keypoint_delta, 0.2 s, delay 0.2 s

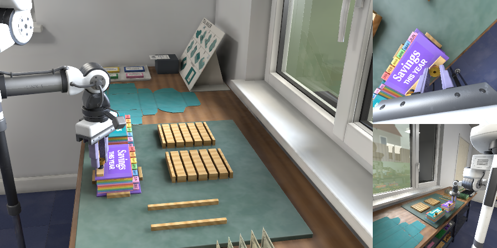R -217 526 953, -1 100 0, -44 0 -90, 25. Base. Camera 627, 1 40 92, 100 -2 0

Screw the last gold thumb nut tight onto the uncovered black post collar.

R501500499500500463501500536 B500500500
